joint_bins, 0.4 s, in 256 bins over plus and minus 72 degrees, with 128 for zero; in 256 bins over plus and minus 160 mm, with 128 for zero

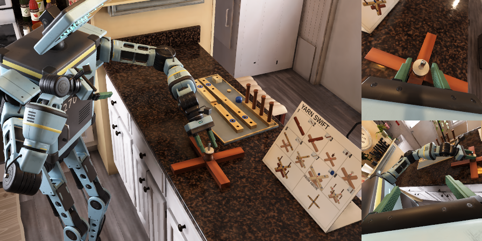R joints 73 50 -16 138 -69 71 34, 281 -115 410, 18 90 -40, 86 -35 -39, 110. L joints 88 31 -91 82 -120 37 27, 641 86 80, 61 -43 -67, -59 -81 -1, 47. Torso joints 509. Base. Camera 1058 -1260 1209, -30 76 -58, 93 38 1

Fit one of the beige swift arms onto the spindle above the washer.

128 128 128 128 128 128 128 255 129 129 128 129 129 129 128 129 128 128 128 128
